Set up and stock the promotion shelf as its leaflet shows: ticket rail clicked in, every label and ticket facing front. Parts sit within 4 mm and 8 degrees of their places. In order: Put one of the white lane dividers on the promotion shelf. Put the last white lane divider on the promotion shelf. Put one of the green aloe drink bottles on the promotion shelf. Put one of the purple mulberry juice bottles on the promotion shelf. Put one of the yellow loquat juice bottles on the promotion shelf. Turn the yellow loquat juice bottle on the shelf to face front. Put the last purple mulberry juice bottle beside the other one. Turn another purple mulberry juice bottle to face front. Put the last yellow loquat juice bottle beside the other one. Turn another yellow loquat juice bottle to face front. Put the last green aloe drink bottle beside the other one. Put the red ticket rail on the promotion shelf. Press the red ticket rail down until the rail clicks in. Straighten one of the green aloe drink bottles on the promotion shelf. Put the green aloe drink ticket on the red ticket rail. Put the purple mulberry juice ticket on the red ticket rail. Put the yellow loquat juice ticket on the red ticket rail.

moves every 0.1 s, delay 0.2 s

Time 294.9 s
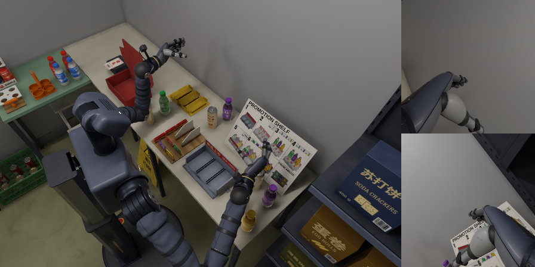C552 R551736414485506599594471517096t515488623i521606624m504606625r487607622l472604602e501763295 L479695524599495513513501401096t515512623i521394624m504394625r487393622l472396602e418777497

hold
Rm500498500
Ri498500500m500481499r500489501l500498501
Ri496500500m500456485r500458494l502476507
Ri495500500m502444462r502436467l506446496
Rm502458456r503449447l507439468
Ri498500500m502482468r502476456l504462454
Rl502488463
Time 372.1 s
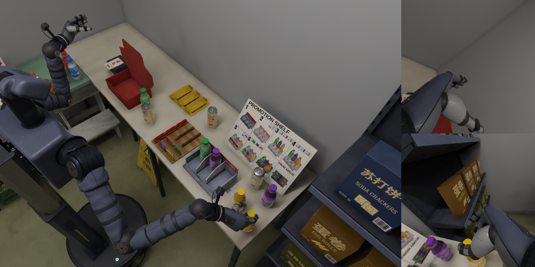C552 R546762355562557554566500425028t516517624i515577625m506544574r490540566l479539560e428766327 L361683559588495547547501412096t515512623i521394624m504394625r487393622l472396602e314765512

hold
R500506500
R500513500
R500518500
R500518500
R499515500
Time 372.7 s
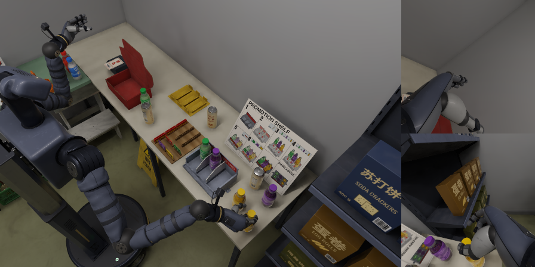C552 R546765355562557554566500425028t516517624i515577625m506544574r490540566l479539560e427767328 L361683559588495547547501412096t515512623i521394624m504394625r487393622l472396602e314765512

R499511500
R500506500
hold
hold
hold
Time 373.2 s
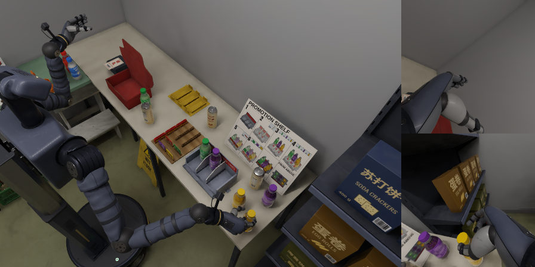C552 R546772355562557554566500425028t516517624i515577625m506544574r490540566l479539560e425770330 L361683559588495547547501412096t515512623i521394624m504394625r487393622l472396602e314765512

R502505502t500503500i500498500
R505511504499500500500t500508499i501493499m500500498r500501499l500500499
R507516506t500503500i500498500m500499500r500501500l500500499
R508517507t499498500i499501500m500500501l500501500
R506513506r500500501l500500501e504502505
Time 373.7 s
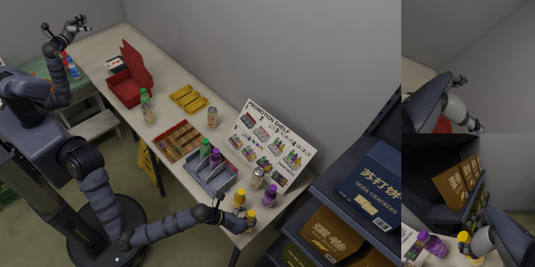C552 R548775356562558554566500425022t516521624i516573625m506544573r490540565l479539559e426771331 L361683559588495547547501412096t515512623i521394624m504394625r487393622l472396602e314765512

R504509504e503501502
R502504502t500499500
hold
hold
Rt500505500i500496500
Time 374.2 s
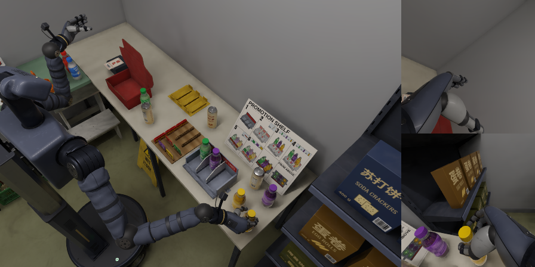C552 R550780358562558554566500425027t515518624i515575625m506544575r490540566l479539560e428772333 L361683559588495547547501412096t515512623i521394624m504394625r487393622l472396602e314765512

hold
hold
Rt500504500i500496500
hold
Rt500503500i500497500
Rt500501500i500497500
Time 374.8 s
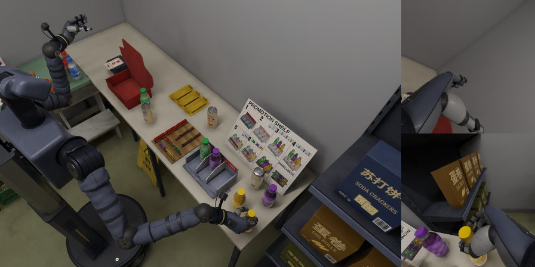C552 R550780358562558554566500425020t515523624i515572625m506544575r490540566l479539560e428772333 L361683559588495547547501412096t515512623i521394624m504394625r487393622l472396602e314765512

Rt500499500i500496500
Rt500503500i500498500m500500499l500500499
Rt501510498i501492498m500500497r500500497l500500498
Rt501517496i502486496l501500497
Rt501517495i502485496m500500497r500500497
Rt501517496i502484496m500500497r500500497l501501497
Rm500500497
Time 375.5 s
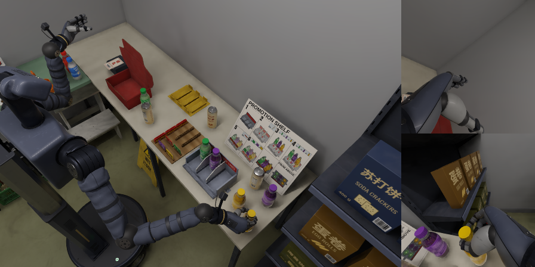C552 R550780358562558554566500425015t515526624i515568625m506544572r490540564l479539558e428772333 L361683559588495547547501412096t515512623i521394624m504394625r487393622l472396602e314765512

Rm500500497r500500497l500500498
Rm500500497r500500497l500500498
hold
R500499500m500500497r500501497l500501498
R500497500
R498491500500501500500m500500497l500501498
R495483501t502517496m500501498r499501498
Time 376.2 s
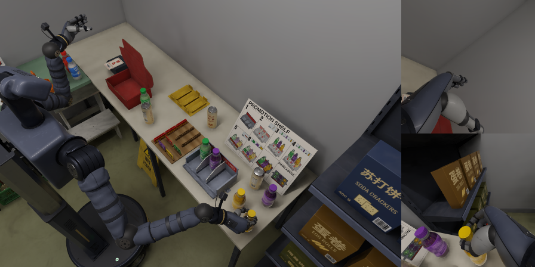C552 R550780358562558554566500425015t515526624i515568625m506544566r491541559l479540553e428772333 L361683559588495547547501412096t515512623i521394624m504394625r487393622l472396602e314765512

R489476503501502499500
R482472504500503500500
R476469507500504500500e493501498
R472467511500505500500t504516495r500501499l500501499e493502499
R468468515500506500500e494504502
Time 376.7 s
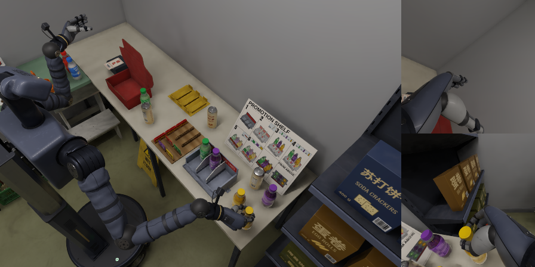C552 R546771359563558552563500423015t514526624i515568625m506545563r490542556l478541551e426773333 L362683559588495547547501412096t515512623i521394624m504394625r487393622l472396602e314765512

R465470519500506500500e496506505
R464471524500507500500e502505507
R466472529500508500500e510503509
R471472533500507500500e521498512
R475472537500507500500e531493515
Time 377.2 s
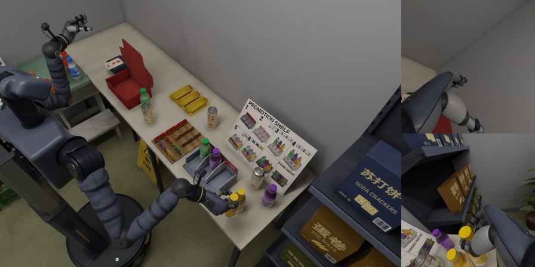C552 R528755367569557544554500416015t515526624i515568625m506545563r490543555l478542550e424775335 L362683559588495547547501412096t515512623i521394624m504394625r487393622l472396602e314765512

R479473540500507500500e540488519
R484475542500507500500e546484523
R489481541500508500500e543485530
R493491538500508500500e524509560
R496502536500507500500e501527578
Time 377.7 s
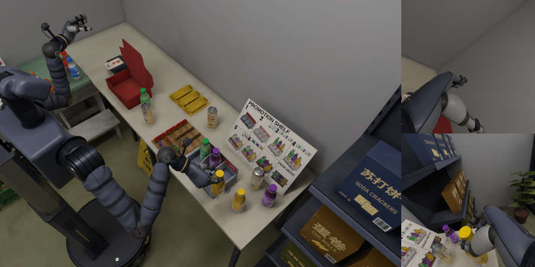C552 R515741387575557534541500409015t515526624i515568625m506545563r490543555l478542550e441771344 L362683559588495547547501412096t515512623i521394624m504394625r487393622l472396602e314765512

R499513534500507501500e488525567
R500523528500507500500e478521548
R501534520500506499500e466524538
R504540514500505499500e460523533 L499499498
R506540512500505500500e464517525
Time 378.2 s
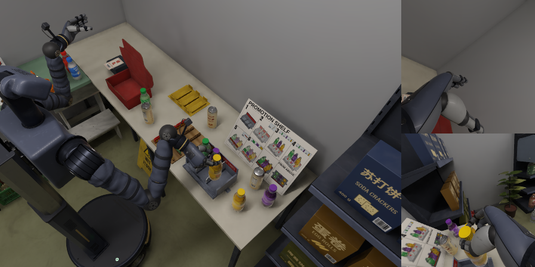C552 R514745405579558522527500404015t516526624i515568625m506545563r490543555l478542550e442780376 L362683560588495547547501412096t515512623i521394624m504394625r487393622l472396602e314765512

R509536512500504500500e478509514
R513530512
R515523513500501500500
R516516514
R516510514
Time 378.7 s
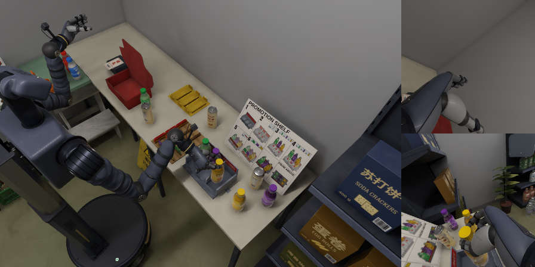C552 R519765412580558516520500402015t515526624i515568625m506545563r490543555l478542550e427787388 L361683560588495547547501412096t515512623i521394624m504394625r487393622l472396602e314765512

R514506512
R510503509t501516496
R506502506
R503500503
hold
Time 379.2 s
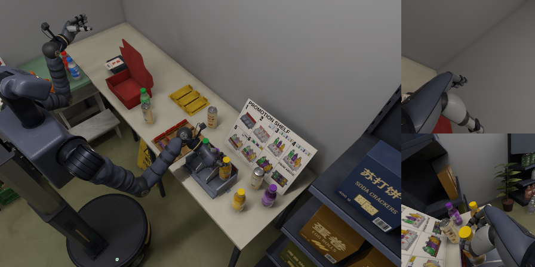C552 R527772419580558515519500402015t515526624i515568625m506545563r490543555l478542550e430785393 L362683559588495547547501412096t515512623i521394624m504394625r487393622l472396602e314765512

hold
hold
hold
hold
R499498499
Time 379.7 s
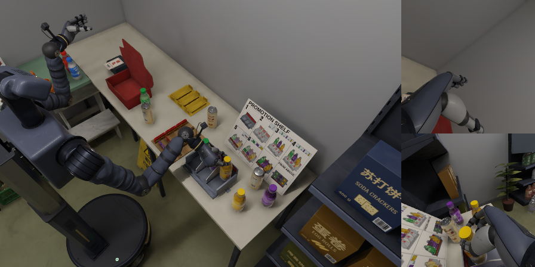C552 R528772420580558516519500402015t514526624i515568625m506545563r490543555l478542550e431785393 L361683559588495547547501412096t515512623i521394624m504394625r487393622l472396602e314765512

hold
hold
hold
hold
R499506500
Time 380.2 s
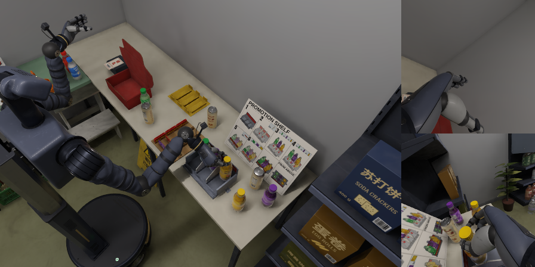C552 R528772420580558516519500402015t514526624i515568625m506545563r490543555l478542550e431785393 L362683559588495547547501412096t515512623i521394624m504394625r487393622l472396602e314765512

R500512501
R500513501e497502495
R500510500
hold
R499501500
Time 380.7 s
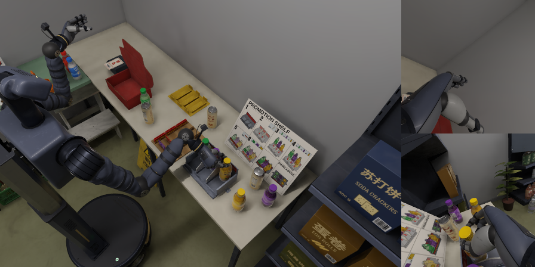C552 R528776420580558516519500402015t514526624i515568625m506545563r490543555l478542550e429786392 L361683559588495547547501412096t515512623i521394624m504394625r487393622l472396602e314765512

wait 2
Rt502512497i502488497
Rt501504499i501496499
Rt500499500i500501500
Rt500498500i500502500
Rt500497500i500503500
Rt500496500i500504500
Rt500494500i500505500m500499505r500498503l500498504
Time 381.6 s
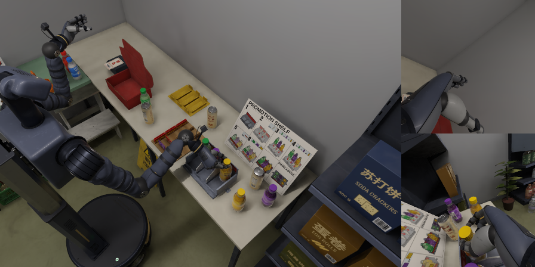C552 R528777420580558516519500402018t515524624i515571625m506545563r490543555l478542550e429786392 L361683559588495547547501412096t515512623i521394624m504394625r487393622l472396602e314765512

R500500500i500503500m500498507r500498506l500499503
Rm500498508r500499504l501498506
Rm500500506r500499507l501499503
Rl500500502
R500500499500495500500m500501502l500500502
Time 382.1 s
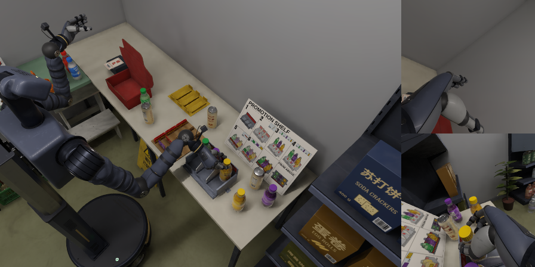C552 R528777420580558516519500402025t515518624i515575625m506543571r490541560l478540555e429786392 L361683559588495547547501412096t515512623i521394624m504394625r487393622l472396602e314765512

R501500498500490500500
R501500497500487500500m500500501r500500501
R501500497500484500500l500500502
R501500497500483500500
R501500497501483500500e498501468
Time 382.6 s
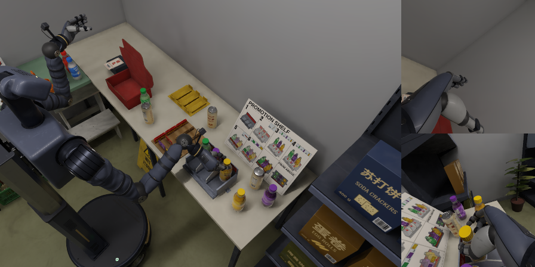C552 R528778420577558528534500406026t515518624i515575625m506544574r490540566l478540558e428787386 L361683559588495547547501412096t515512623i521394624m504394625r487393622l472396602e314765512

R501499498501482500500l501499501
R501499497500482500500
R501500497500482500500
R501500498500482500500
R502500498500482500500e505489465
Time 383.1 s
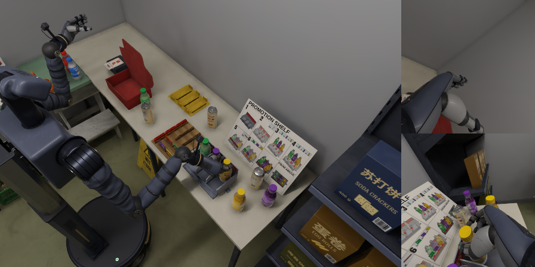C552 R528777420563558552564500423026t515518624i515575625m506543574r490540566l479539560e427787370 L361683559588495547547501412096t515512623i521394624m504394625r487393622l472396602e314765512

R502499498500483500500
R502500497500483500500
R502500498500482500500
R502500498500482500500e511478465
R502500498500482500500
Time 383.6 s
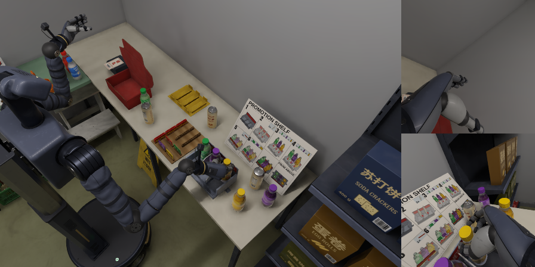C552 R528778420542558570586500448026t515518624i515575625m506543574r490540566l479539560e429782352 L361683559588495547547501412096t515512623i521394624m504394625r487393622l472396602e314765512

R502500499500483500500
R502499499501484500500
R502499499501485500500
R502499499500488500500
R501500499500494500500 L500500500
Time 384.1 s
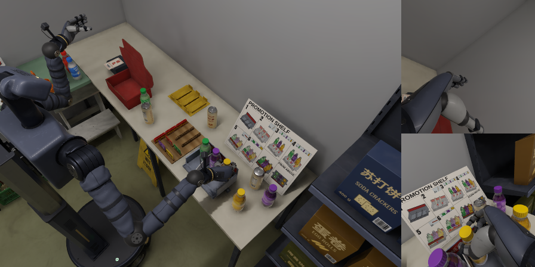C552 R529777420518557580598500478026t515518624i515575625m506543574r490540566l479539560e436768335 L361683559588495547547501412096t515512623i521394624m504394625r487393622l472396602e314765512

hold
hold
Rt500504500i500496500
Rt500505500i500495500
hold
Rt500504500i500495500
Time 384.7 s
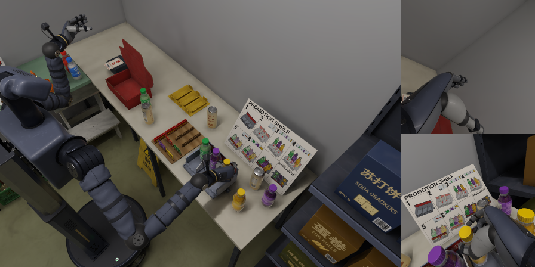C552 R529777419512557581599500486025t515519624i515575625m506543574r490540566l479539560e439761330 L361683559588495547547501412096t515512623i521394624m504394625r487393622l472396602e314765512

Rt500504500i500495500
Ri500495500
Rt500499500i500499500
Rt500505499i500493498m500500499r500501499l500501499
Rt501512497i502487496m500500497r500500497l500500497
Rt501518495i502483495l501500497
Rm500500497r500500497l501500497
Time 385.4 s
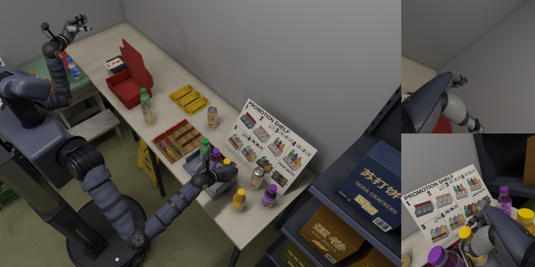C552 R529777419512557581599500486017t515524624i515569626m506543574r490540566l479539560e439761330 L361683559588495547547501412096t515512623i521394624m504394625r487393622l472396602e314765512

Rm500500497r500500497l501501497
Rm500500497r500500497
Rm500500497r500500497l500500498
Rm500500497r500500497l500500498
hold
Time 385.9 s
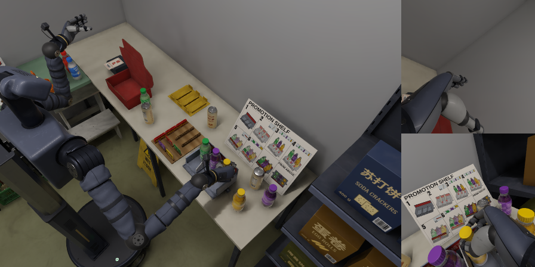C552 R529777419512557581599500486014t515526624i515567625m507544569r490540561l479540555e439761330 L361683559588495547547501412096t515512623i521394624m504394625r487393622l472396602e314765512

Rm500500497r500501498l500501498
R499499500
R499498500500501500500
R499497500500503500500t502516496m500501498r499501499l500501499
R499496500500506500500
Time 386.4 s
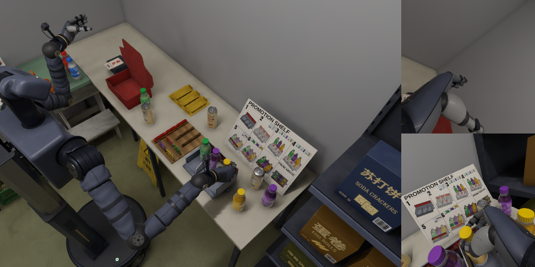C552 R529777419512557581599500486014t515526624i515567625m507544565r491540558l479540552e439761330 L361683559588495547547501412096t515512623i521394624m504394625r487393622l472396602e314765512

R499496500500509500500
R498496501500511500500r500502499e492519515
R497497501500514500500e490521519
R497498501500516500500
R497498501500517500500
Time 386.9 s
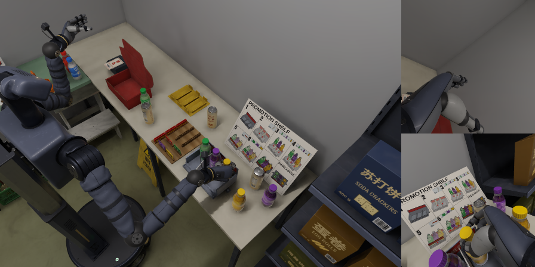C552 R529776419522557579596500473015t514526624i515567625m507545563r490541557l478541551e436769335 L362683559588495547547501412096t515512623i521394624m504394625r487393622l472396602e314765512

R497499502500518500500
R497499502500519499500
R498499502500519499500
R497499502500518500500e497513532
R497499502500518500500
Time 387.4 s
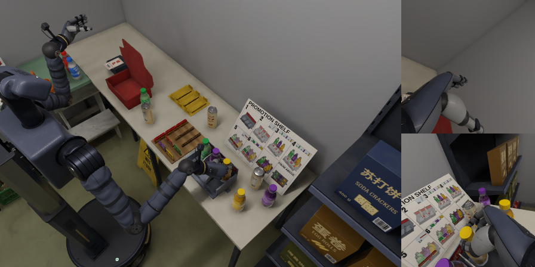C552 R528776419547557568582500443015t514526624i515567625m507545563r490543556l478541551e430781352 L362683559588495547547501412096t515512623i521394624m504394625r487393622l472396602e314765512

R498499502500518500500
R498498502499518500500
R498498503499518500500
R498499503500518500500
R498499502500518500500e504499529
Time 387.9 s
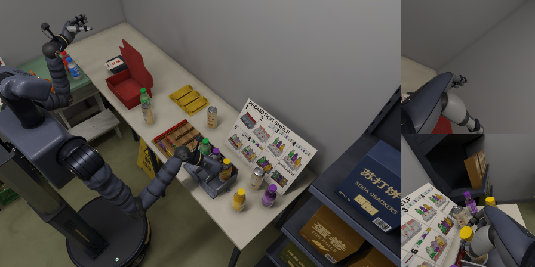C552 R528776420567557548558500419015t514526624i515567625m507545563r490543556l478541551e428787370 L362683559588495547547501412096t515512623i521394624m504394625r487393622l472396602e314765512

R498499502500516500500
R499499502500514500500
R499499501500512500500
R499498501500510500500
R499499501500506500500
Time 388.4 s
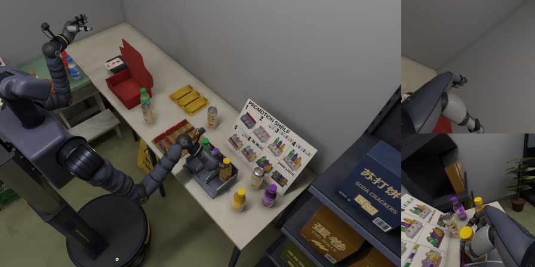C552 R528776420578557525530500405015t514526624i515567625m507545563r490543556l478541551e429787385 L362683559588495547547501412096t515512623i521394624m504394625r487393622l472396602e314765512

R499499501500503500500
R499498500500502500500
hold
hold
hold
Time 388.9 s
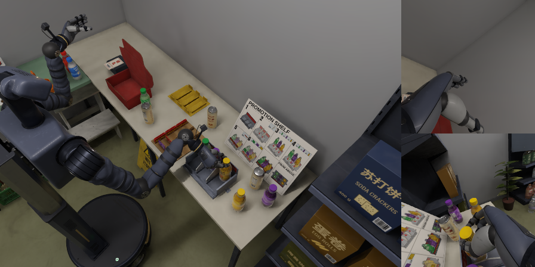C552 R528775420580557516519500402015t514526624i515567625m507545563r490543556l478541551e430786391 L362683559588495547547501412096t515512623i521394624m504394625r487393622l472396602e314765512

hold
hold
hold
hold
R500501499
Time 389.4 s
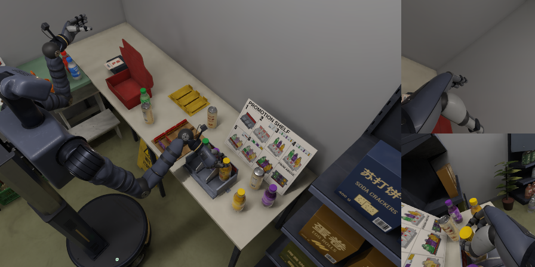C552 R528775420580557516519500402015t514526624i515567625m507545563r490543556l478541551e430786391 L362683559588495547547501412096t515512623i521394624m504394625r487393622l472396602e314765512

R500503499
R500505500
R500504500
R500502500
hold
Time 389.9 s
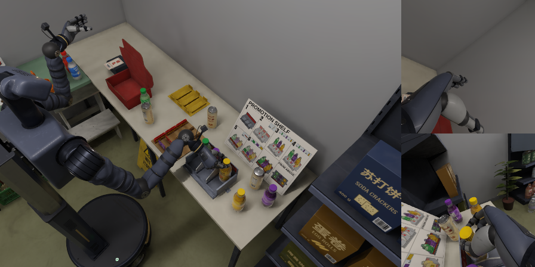C552 R528777420580557516519500402015t514526624i515567625m507545563r490543556l478541551e430786391 L362683559588495547547501412096t515512623i521394624m504394625r487393622l472396602e314765512

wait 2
R500501500t501508498i501492498
Rt499500500i500499500
Rt500498500i500501500
Rt500497500i500503500
Rt500497500i500504500
Rt500495500i500505500m500499503r500499502l500499501
Ri500504500m500499506r500497503l500499504
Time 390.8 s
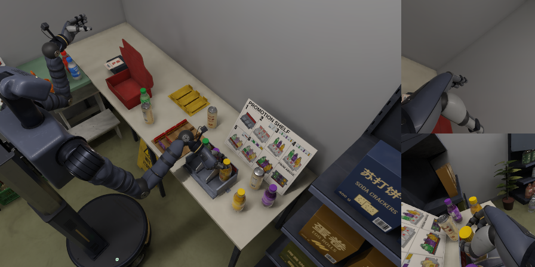C552 R528778420580557516519500402019t515523624i515570625m507545563r490543556l478541551e430786391 L361683559588495547547501412096t515512623i521394624m504394625r487393622l472396602e314765512

Rr500498506l500499503
Rm500500506l501499506
Rm500500506r500500503
R499496500r500500502
R497488500r500500502l500500502
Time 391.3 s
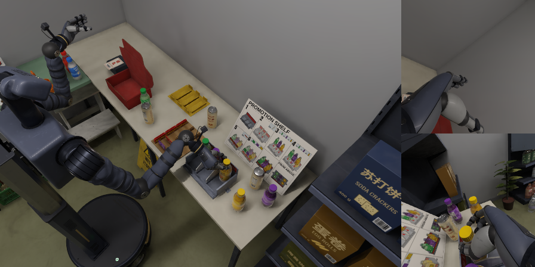C552 R528778420580557516519500402025t515519624i515575625m507544570r490540562l479540556e430786391 L361683559588495547547501412096t515512623i521394624m504394625r487393622l472396602e314765512

R496480499500499500500r500500502
R496474497500498500500r500500502e508496498
R505473490500495498500t500498500i500502500r500500502
R519477481500490497500
R530485473501486497500
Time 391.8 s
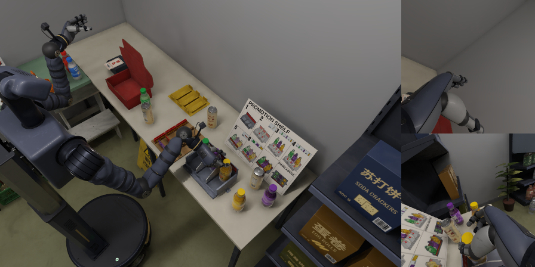C552 R527768419580557518522500402026t515518624i515575625m507543574r490540565l478540559e432785391 L361683559588495547547501412096t515512623i521394624m504394625r487393622l472396602e314765512

R537494469502484496500e511495460
R540499467502483496500e510493455
R541500467502483496500e510489456
R541500467502483496500e511486458
R541500467502483497500e513482459
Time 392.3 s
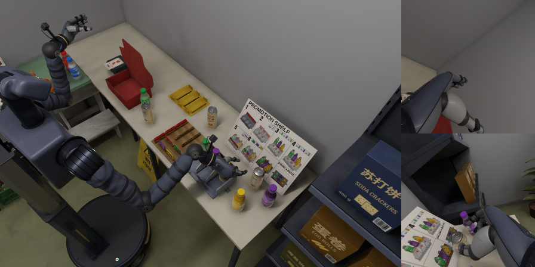C552 R545763405575551541548500412028t515517624i515577625m507544574r490540566l479540559e438782373 L361683559588495547547501412096t515512623i521394624m504394625r487393622l472396602e314765512

R540500467503484497500e515477461
R540500468503484497500e517472462
R535503471503486497500e516471467
R528506476502490498500e514473476
R519510483501494499500e510481485
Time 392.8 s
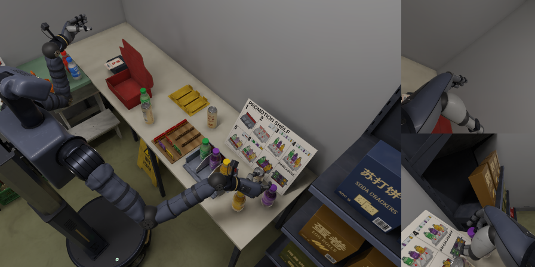C552 R567763389562545565572500431028t515517624i515577625m507544574r490540566l479540559e446771352 L361683559588495547547501412096t515512623i521394624m504394625r487393622l472396602e314765512

R510513490
R504511496
R501505499500500500500
hold
hold
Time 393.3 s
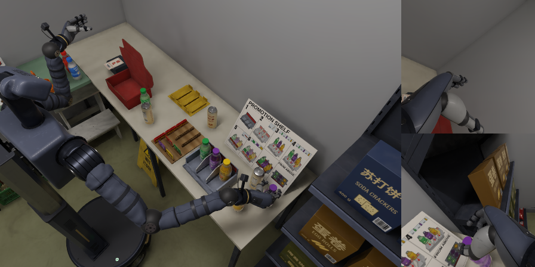C552 R574767383557543570578500437028t515517624i515577625m507544574r490540566l479540559e451763345 L362683559588495547547501412096t515512623i521394624m504394625r487393622l472396602e314765512

hold
hold
hold
R501500501
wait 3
R500498500 L500498500
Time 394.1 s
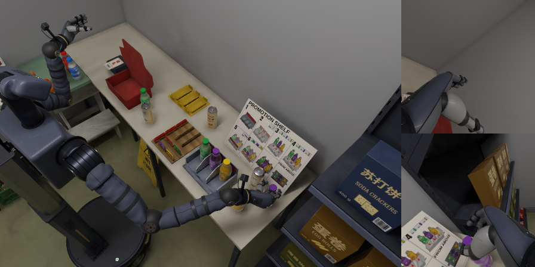C552 R574768383557543570578500437028t515517624i515577625m507544574r490540566l479540559e451763345 L361683559588495547547501412096t515512623i521394624m504394625r487393622l472396602e314765512

R500491500e500491500 L500491500e501491500
R500482500e500482500 L500482500e501483500
R499476500e500478499 L499477500e501477501
R499476500e500479499 L499476500e501477502
R500477500e500479500 L499477500e501477502
R500480500e500480500 L500480500e500480500
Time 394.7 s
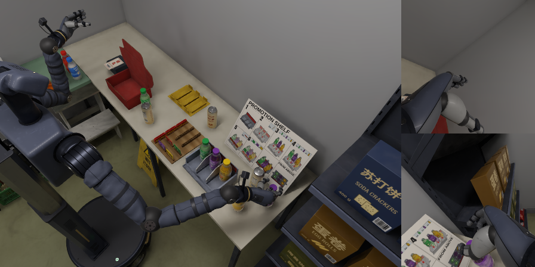C552 R574761383557543570578500437028t515517624i515577625m507544574r490540566l479540559e451756345 L362676559588495547547501412096t515512623i521394624m504394625r487393622l472396602e315758513

R500486500e499482501 L500486500e498486496
Re499490501 Le497494495
hold
L500500500
hold
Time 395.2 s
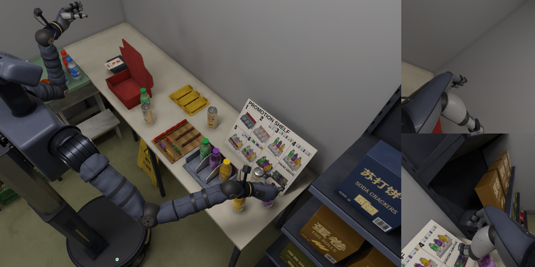C552 R574752383557543570578500437028t515517624i515577625m507544574r490540566l479540559e451747345 L361667559588495547547501412096t515512623i521394624m504394625r487393622l472396602e314749512

hold
R500506500
R499515500
R499525500
R500530500501500499500
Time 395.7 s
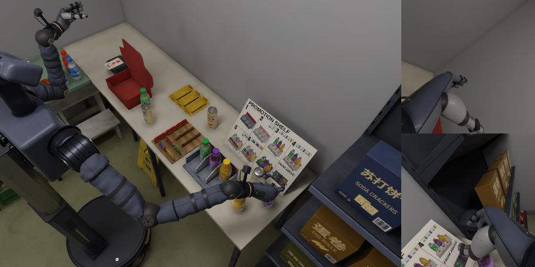C552 R574753383557543570578500437028t515517624i515577625m507544574r490540566l479540559e451747345 L361667559588495547547501412096t515512623i521394624m504394625r487393622l472396602e314749512

R500530500
R500526499
R499521499
R499514500
R500506500
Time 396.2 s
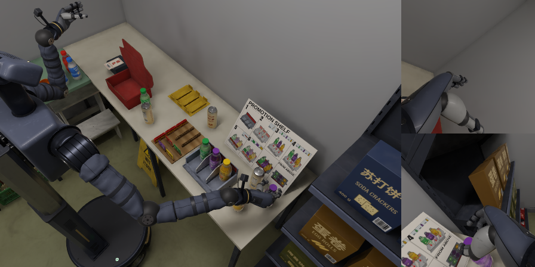C552 R574768383557542571578500437028t515517624i515577625m507544574r490540566l479540559e449751348 L362667559588495547547501412096t515512623i521394624m504394625r487393622l472396602e314749512

R500502500
hold
hold
R502505503500499500500t500501500
R505512506t501506500i501495500r500500499
